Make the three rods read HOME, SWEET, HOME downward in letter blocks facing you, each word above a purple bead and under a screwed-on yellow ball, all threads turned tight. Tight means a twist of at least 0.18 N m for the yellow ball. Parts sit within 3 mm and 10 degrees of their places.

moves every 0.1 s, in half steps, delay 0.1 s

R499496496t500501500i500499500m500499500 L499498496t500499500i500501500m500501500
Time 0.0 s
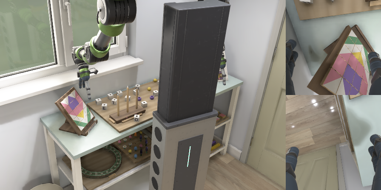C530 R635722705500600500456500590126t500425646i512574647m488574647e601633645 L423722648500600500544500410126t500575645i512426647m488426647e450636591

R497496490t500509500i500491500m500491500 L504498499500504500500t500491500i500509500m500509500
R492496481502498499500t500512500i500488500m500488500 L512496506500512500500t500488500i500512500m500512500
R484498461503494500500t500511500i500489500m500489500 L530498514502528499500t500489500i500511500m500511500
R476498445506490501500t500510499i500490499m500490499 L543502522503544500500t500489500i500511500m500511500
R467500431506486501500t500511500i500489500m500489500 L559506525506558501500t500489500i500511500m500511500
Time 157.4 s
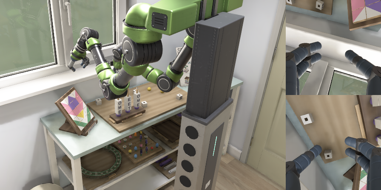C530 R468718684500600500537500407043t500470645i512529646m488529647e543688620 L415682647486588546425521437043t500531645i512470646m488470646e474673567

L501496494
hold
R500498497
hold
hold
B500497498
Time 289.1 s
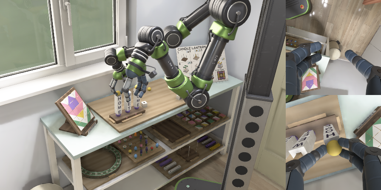C530 R473716637488599496408487463018t500482644i512516646m488517645e545629638 L497644501494600497438494422043t500530646i512470646m488471646e562658530

R503496495498650501500
R502496496498650501500
R502496496499650498500
R500496497497650500500
R500496497497650500500t500520491i500483493
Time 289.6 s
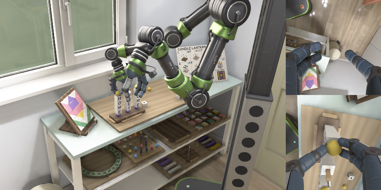C530 R472716637490599509427487567018t500482644i512516646m488517645e548632643 L497644501494600497438494422043t500530646i512470646m488471646e562658530

R499496498498650501500
R499496498498648501500
R500496500500648500500
R498496501498648501500
R498498501498650501500
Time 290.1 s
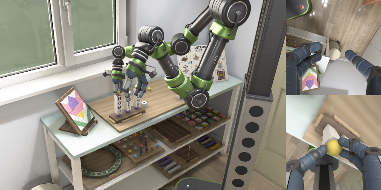C530 R472716637504599513527487595018t500482644i512516646m488517645e560643644 L497644501494600497438494422043t500530646i512470646m488471646e562658530

R500498503500648503500
R500496503500640503500
R500496503500600503500
hold
R500496500501518502500
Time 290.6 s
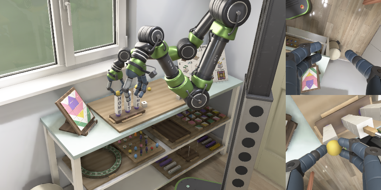C530 R472716637512599503596488525018t500482644i512516646m488517645e568648641 L497644501494600497438494422043t500530646i512470646m488471646e562658530

hold
hold
hold
R503496500500496500500t500516494i500486495m500487495
R503498500499488498500t500506498i500495498m500495498
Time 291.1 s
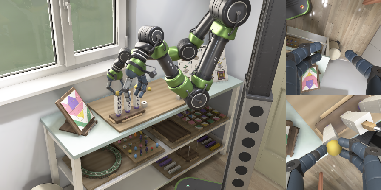C530 R471716637512599502598488517018t500482644i512516646m488517645e568648641 L497644501494600497438494422043t500530646i512470646m488471646e562658530

R503498500500472500500t500499500i500501500m500501500
R504498499502450499500t500498500i500502500m500502500
R506498498502414499500t500497500i500502500m500503500
R506498498502380499500t500496500i500502500m500504500
R506498498500358500500t500496500
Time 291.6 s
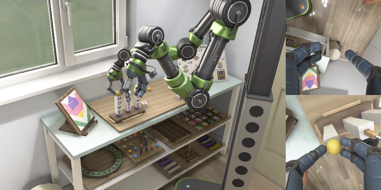C530 R472716636511599507586487549024t500479644i512521646m488520645e567648642 L497644501493600497438494422043t500530646i512470646m488471646e562658530

R506500498497352500500t500499500m500502500
R506498501497350500500t500499500i500503500m500501500
R506498501497350500500m500501500
R508498501498350501500t500498501i500503500m500502501
R508498501499352498500t500498501i500502500m500502501
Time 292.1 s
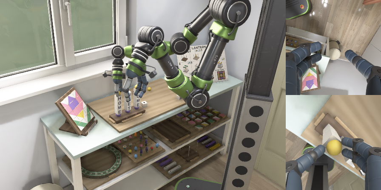C530 R472716636499599513495487599030t500476644i512523646m488523646e558641644 L497644501494600497438494422043t500530646i512470646m488471646e562658530

R507498502499352498500t500498501m500502501
R507496502499350498500i500501500
R505496503499350498500t500499500m500501500
R505496503500350500500t500499500m500501500
R505496503500352500500
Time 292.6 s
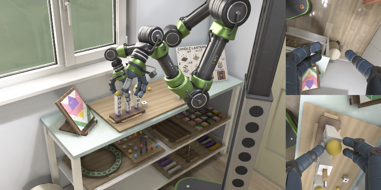C530 R473716637488599505409488539034t500474645i512525646m488525647e546630642 L497644501494600497438494422043t500530646i512470646m488471646e562658530

R505498503500352500500
R504496505502352499500
R504498505502350499500
R502498506502350499500
R501498504500350500500
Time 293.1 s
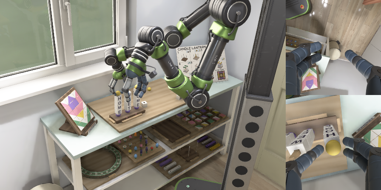C530 R472716637491599492424487436034t500474645i512525646m488525647e546630637 L497644501494600497438494422043t500530646i512470646m488471646e562658530

R501498504500350500500
R500498503501352502500
R501498502501352502500
R500498500501352502500
R500498500501350502500
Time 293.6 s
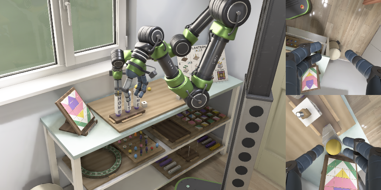C530 R472716637503599488524487404035t500474645i512525646m488525647e558641636 L497644501494600497438494422043t500530646i512470646m488471646e562658530

R500498500501350502500
R500498500500354503500
R500498500500362503500
R500498500500400503500
hold
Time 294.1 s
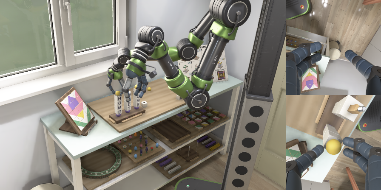C530 R472716637512599497596487476035t500474645i512525646m488525647e567648639 L497644501494600497438494422043t500530646i512470646m488471646e562658530

hold
R503500503500496500500
hold
hold
R503498500500504500500t500503500i500497500m500497500
R503498500500512500500t500504500i500495500m500495500
